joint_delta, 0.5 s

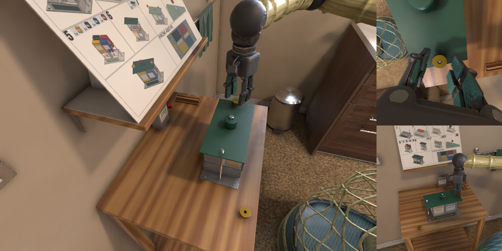R joints 97 26 92 105 97 94 10, 671 46 194, -1 -1 -100, 94 -35 0, 45. Torso joints 630. Camera 541 567 581, 38 -59 -71, -87 -49 -7

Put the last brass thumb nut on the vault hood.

R506464516557514511426500
